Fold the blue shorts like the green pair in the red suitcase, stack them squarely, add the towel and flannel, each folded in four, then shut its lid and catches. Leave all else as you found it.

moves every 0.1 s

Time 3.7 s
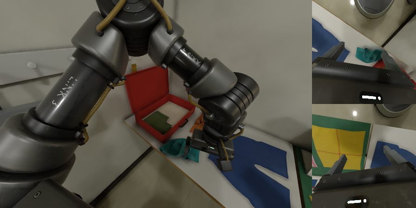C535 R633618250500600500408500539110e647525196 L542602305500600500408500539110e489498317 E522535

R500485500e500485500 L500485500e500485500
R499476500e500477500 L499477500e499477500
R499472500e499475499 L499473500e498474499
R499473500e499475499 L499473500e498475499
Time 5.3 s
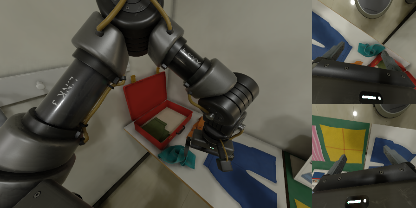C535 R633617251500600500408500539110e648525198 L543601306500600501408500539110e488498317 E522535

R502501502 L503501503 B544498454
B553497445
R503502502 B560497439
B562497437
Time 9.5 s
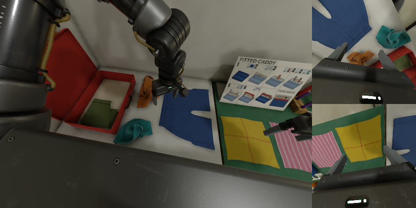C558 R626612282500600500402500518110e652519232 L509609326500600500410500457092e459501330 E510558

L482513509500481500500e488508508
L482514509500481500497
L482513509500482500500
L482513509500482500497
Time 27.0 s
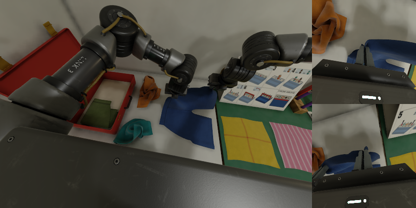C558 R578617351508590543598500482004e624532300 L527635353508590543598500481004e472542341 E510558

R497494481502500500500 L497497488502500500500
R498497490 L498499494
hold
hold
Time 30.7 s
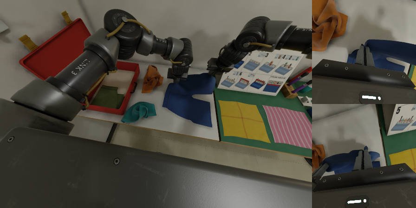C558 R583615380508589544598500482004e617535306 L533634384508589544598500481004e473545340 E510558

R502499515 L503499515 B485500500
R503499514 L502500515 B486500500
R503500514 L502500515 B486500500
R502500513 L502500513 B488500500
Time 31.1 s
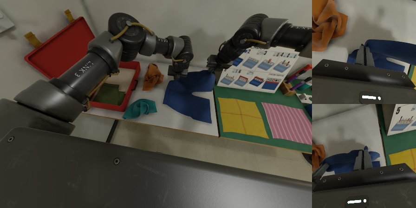C558 R584615386508589544598500482004e614535308 L534634390509589544598500481004e476546340 E510558

R501500512 L502500511 B488500500
R502499510 L501500510 B489500500
R502500509 L501500510 B490500500
R501499508 L501499509 B492500500
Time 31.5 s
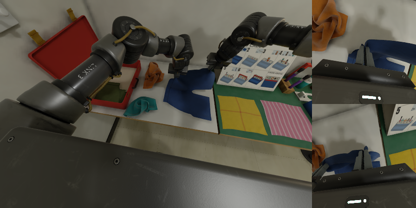C558 R585615390508589545598500482004e612536310 L534634394509589544598500481004e478548339 E510558

R501500507 L501500507 B493500500
R501500506 L501500506 B495500500
R501500504 L501500504 B496500500
R501499503 L501499503
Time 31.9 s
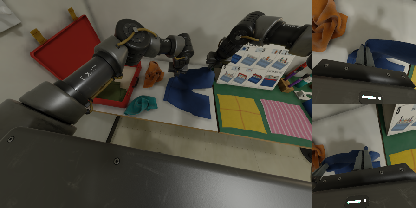C558 R586615393508589544598500482004e610537311 L535634397509589544598500481004e479549338 E510558

B498500500
R500499501
hold
L499500500
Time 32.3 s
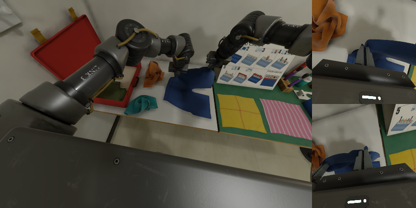C558 R586615393508589545598500482004e610537312 L535634397509589545598500481004e480549338 E510558

hold
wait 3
R500500500
Re500498501 L500501500e501499500
Re500495501 Le502497499
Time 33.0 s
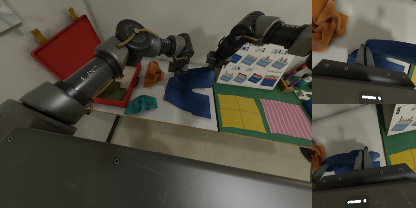C558 R586616393508589544598500482004e610537312 L535634397509589544598500481004e480550338 E510558

Re500493502 Le503496499
Re500494502 Le503496499
Re500493502 Le503494498
Re500493502 L500500499e503495498
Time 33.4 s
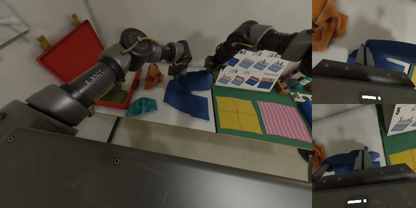C558 R586623393508589544598500482004e610541312 L535642397509589544598500481004e481555337 E510558

Re500493502 Le503495498
Re500494501 Le502497498
R499500499 L499499500
hold
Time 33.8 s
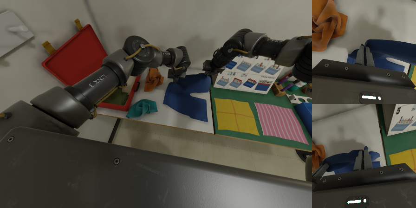C558 R586629393508589545598500482004e609545313 L535647397509589545598500481004e482559336 E510558

hold
hold
hold
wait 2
R499497492501500500500 L499499496
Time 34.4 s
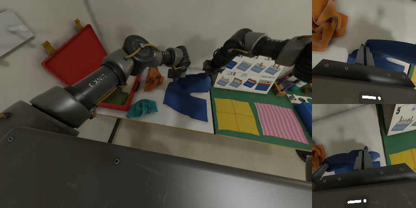C558 R586628393508589545598500482004e609545313 L535647397509589545598500481004e482559336 E510558

R498496484 L498498492501500500500
R496495475502500499500 L498496486503500500500e486497507
R495496470503500499500 L498496483503500500500
R493497467503500499500 L496497483503499499500
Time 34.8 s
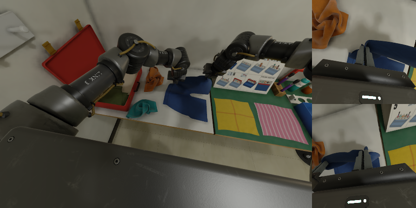C558 R584627384509588547598500482004e615543309 L534646392509588547598500481004e477558339 E510558

R494499467503500499500 L496499483503499499500
R494501468503500499500 L497500484504500499500
R494504468504500500500 L497501484504500500500
R494508468504500499500 L497502484504500500500
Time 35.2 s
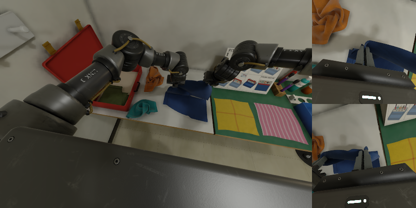C558 R581628371510585552598500482004e622543304 L533646386510585552598500482004e473557341 E510558

R495511467504500499500 L497503484504500499500
R495513469505500499500 L497505484505500499500
R495515471505500499500e503509498 L496506485505500499500
R495517472505500499500 L497508485506500499500
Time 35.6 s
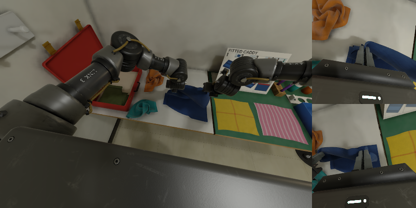C558 R579633359511581558598500482004e625547302 L532648379511581557598500481004e472558341 E510558

R495518473506500499500 L497510486506499499500
R496521474506500499500 L497511486506499499500
R496523476507500498500 L497512487506500500500
R496524479507500498500 L498512489508500499500
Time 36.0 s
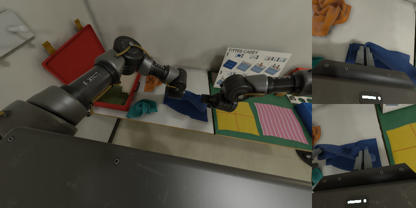C558 R577641348512575565598500482004e624555303 L531652374512576564598500482004e473562340 E510558

R497525482508500498500 L498512490508500499500e502523495
R497523485507500499500 L498511492508500499500
R497521488507500499500e504520495 L498510494507500499500
R497519489506500499500e491498508 L499509495506499499500e502518497
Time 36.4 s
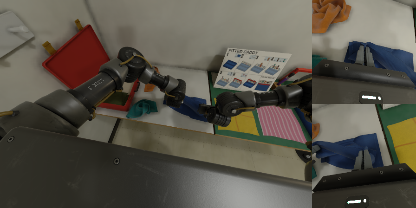C558 R576651342513568572598500482004e624566302 L530657370514568572598500481004e474570339 E510558

R499516491505500499500e471481524 L499508496505499499500e498519496
R501513494504500498500e455479534 L498507497505500499500e498517497
R502512496503500498500e447495532 L497507498505500499500e498513496
R501511497504500498500e459514521 L497507498504500499500
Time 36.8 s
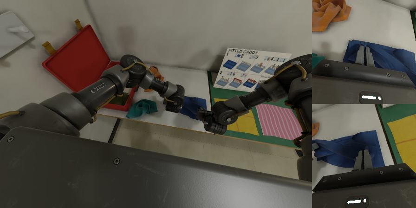C558 R575656339514563576598500482004e607560314 L530660369515563576598500481004e474577337 E510558

R501511497504500499500e483527505 L499506498504499500500
R503518495507501499500e503542492 L500510496507500499500
R503525492511501498500e507556484 L501517494511500499500e502528489
R502525492512501498500e504556482 L499518495512500498500e500530488
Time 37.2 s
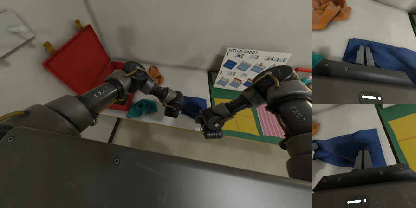C558 R575663338515555582598500482004e602575314 L530664367516555582598500481004e474583335 E510558

R500519493509500498500e500544485 L498515496510499498500e501525489
R500511496505500498500 L498508499e501512494
R501505498
L500500501501500500500
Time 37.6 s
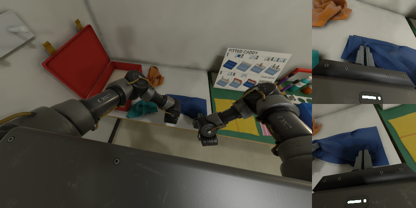C558 R575668336515547587598500483004e602587310 L530668366516548586598500482004e475590332 E510558

hold
L499500501
hold
hold
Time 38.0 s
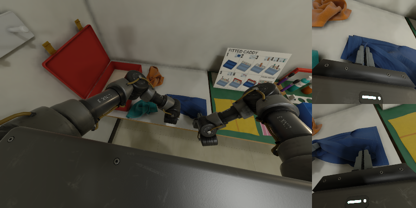C558 R575668336515547587598500483004e601587310 L530668366517547587598500481004e475590332 E510558

hold
R503493502498501500500e508494498 L500495504497499501500
R503485506495501500500e513484500 L500490507495499501500
R504476511492501501500e511468506 L501484512493500501500
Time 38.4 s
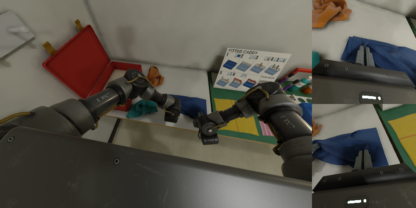C558 R575666337515549586598500482004e603584310 L530667367516550585598500482004e474588333 E510558

R503472513491500501500e500454515 L501483513491500502500
R503476512492500501500e486453517 L501485512492500502500
R503484509494501500500e483461516 L500490509494499501500
R503489507496502499500e496468508 L501493507496500500500
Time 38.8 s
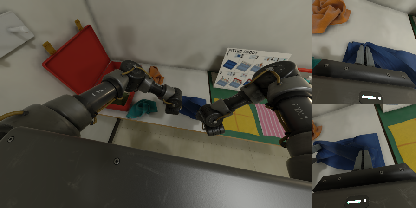C558 R576656341514558580598500483004e600567317 L530661371515558580598500482004e472581337 E510558

R504490506496502500500e516468497 L502493507497500500500e497492504
R504491504496501501500e537474486 L502493507497500501500
R502486509496499502500e556484471 L501492509496499501500
R501477518495499502500e556496467 L501488514494499501500
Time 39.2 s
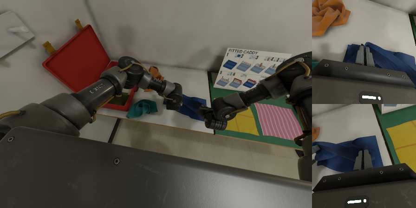C558 R577652344515562577598500481004e612557311 L531659374515562577598500481004e471577338 E510558

R502471524493499502500e541498472 L502487518493499502500
R504470527492500501500e522489485 L502486520492500502500
R506475528493500500500e508481494 L502488519492500501500
R506477530494500500500e501477499 L502487519494500501500
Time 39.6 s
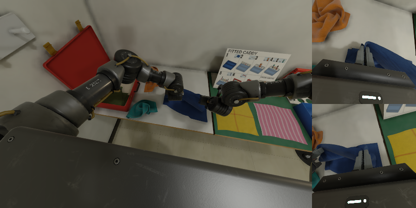C558 R578642355513570570598500482004e623554304 L532655381513570570598500482004e470572340 E510558

R507479531495500501500e501479500 L503490518495500501500
R507480533496500501500e498480501 L504489518496500501500
R507482534496500501500 L503491518496500501500
R506485535496500500500 L503492518496500500500
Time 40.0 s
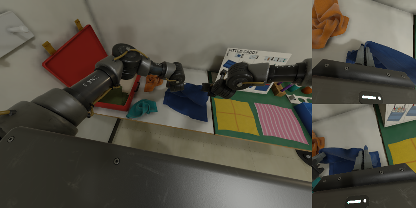C558 R581633368512575565598500482004e622545304 L533650388512575566598501482004e470567341 E510558

R506488536497500500500 L503495518496500500500
R506491536498500500500 L503496518497500500500
R507494537498500500500 L503497519498500501500
R506496537498500501500 L504498519498500501500
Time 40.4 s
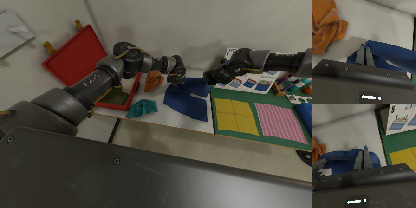C558 R584630382512578562598499482004e619544307 L535648396512578562598500482004e472566340 E510558

R506496534e486500510 L503498517
R504498526499500500500 L502499513499500500500
R503499517 L501499508
L500500503
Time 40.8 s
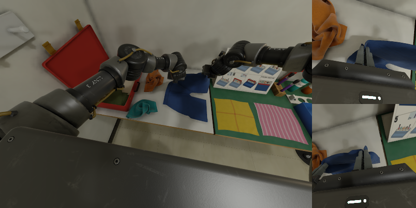C558 R586629394511579560598500482004e614544310 L536648401511579560598500482004e476567338 E510558

R501499501
hold
hold
hold
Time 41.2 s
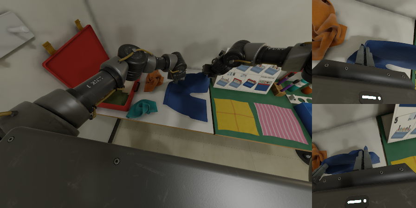C558 R586629394511579561598500482004e613545310 L536648402511579561598500482004e476567339 E510558

hold
hold
L500499500
hold
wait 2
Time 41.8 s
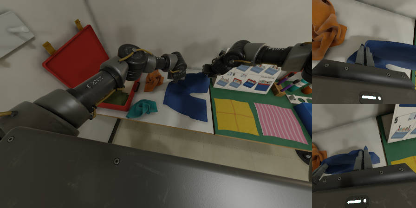C558 R586629394511579561598500482004e614545310 L536648402511579561598500482004e476567338 E510558

R499501495501500500500 L499501496502500500500
R498503489503500499500 L498503492503500499500
R497506482506500499500 L497505488505500499500
R496509479508500499500 L497505486507500499500
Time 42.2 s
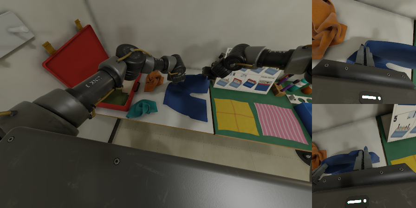C558 R585630391512576564598500482004e616545309 L535649399512576564598500482004e473567339 E510558

R495511478508500499500 L498507486508500498500
R496512479508500499500 L498508488508499498500
R497515481508500498500 L497510489508499499500
R497517482508500498500 L498511489509500499500
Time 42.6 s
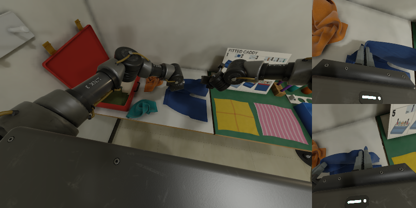C558 R584635382514568572598500482004e621551306 L534652394513568572598500482004e471571340 E510558

R496517482508500499500 L499511489509500499500
R496517482508500499500e511526490 L498510490508500498500
R496517481508499499500e514530486 L498509490508500498500
R497517481508499498500e511529487 L497509490508500499500
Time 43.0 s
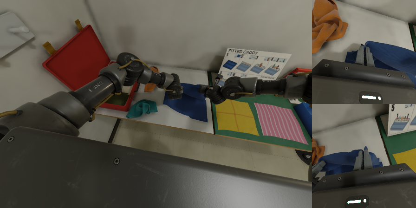C558 R582643375515559579598500482004e625561302 L534656390515559579598500482004e471575339 E510558

R497516481509500499500e503522494 L498509489508500499500
R496516482508500499500e494514503 L498508489507500499500
R496516483508500499500e485510510 L498508490507500499500
R496514485507500499500e482516511 L498507491507500499500
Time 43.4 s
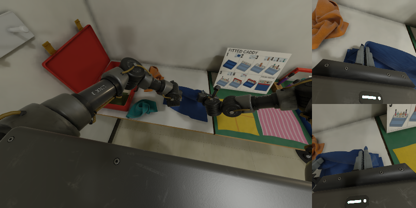C558 R581649367515550585598500482004e624568302 L533660386516550585598500482004e472579337 E510558

R497511487506500499500e486526505 L498506492506500499500e500512496
R498508490505500499500e491532497 L499504494505500499500e497510498
R500505494504500499500e495525496 Le497507499
L500501498
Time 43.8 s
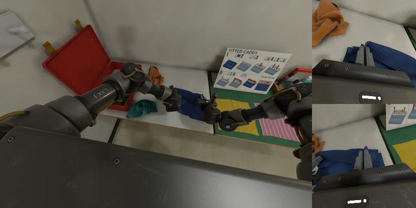C558 R580653363516545588598499482004e620578302 L532662383516544588598500482004e472584336 E510558

hold
hold
hold
hold
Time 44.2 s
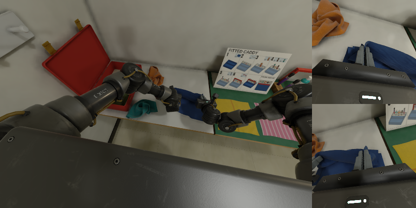C558 R580653363516544588598499482004e620579302 L532662383516544588598500482004e472584336 E510558

R498502496502500500500e496516496 L499499498503500499500
R498504491505500500500e492531493 L498499497505500499500
R500507488506500499500e489534493 L498500495506500499500
R500506491506500499500e490530493 L499500496505500499500
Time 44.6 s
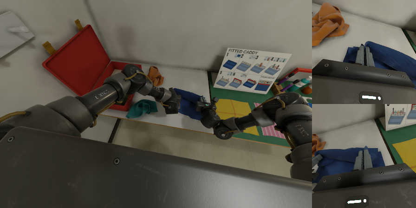C558 R580655360516539591598500482004e618588300 L532662382517538591598500482004e472585335 E510558

R491508490505499501500e500541475 L499500496505500499500
R493506489505500500500e513556449 L498500497505500499500
R502504486508501498500e514560437 L498500495506500499500
R506504483511501497500e505554440 L499499492509500499500
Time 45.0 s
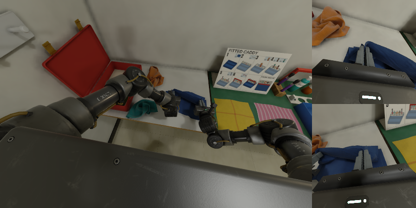C558 R578657355517531593598500482004e620607284 L531662380518531594598500482004e474586334 E510558

R502507482512500497500e495546448 L499500491511500498500
R499509482512500497500e490538455 L497500492511499498500
R498509485510500498500e489528466 L496501493509499498500
R498506488508500499500e490519476 L498500495507500499500
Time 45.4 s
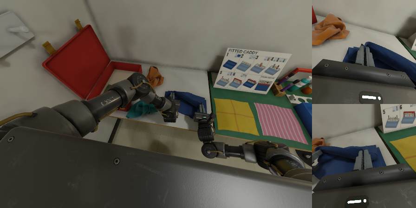C558 R578661348518516597598500482004e617622266 L531662377518517597598499482004e477591330 E510558

R499503493e494511486 L498500498505500500500
L499500500
hold
R500500500
